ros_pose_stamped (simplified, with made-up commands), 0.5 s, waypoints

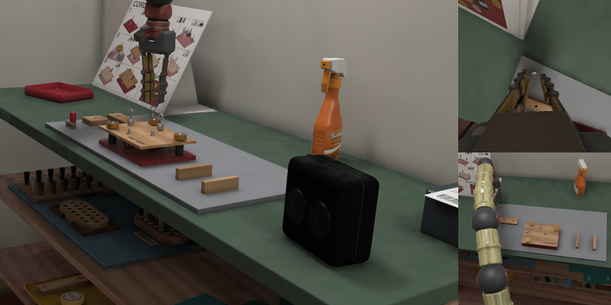R 736 396 79, -1 -1 -100, 60 -80 0, 27. Base. Camera 68 -1362 435, 44 86 -26, 89 -44 7
pose: {position: {x: 0.7357, y: 0.3956, z: 0.0795}, orientation: {x: 0.949, y: 0.317, z: -0.004, w: 0.004}}
gripper: {position: 0.0271}
base: {forward: 0.0000, left: 0.0000, turn_left: 0.000}

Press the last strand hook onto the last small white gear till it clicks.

pose: {position: {x: 0.7322, y: 0.3956, z: 0.0447}, orientation: {x: 0.948, y: 0.317, z: -0.004, w: 0.003}}
base: {forward: 0.0002, left: 0.0000, turn_left: 0.000}
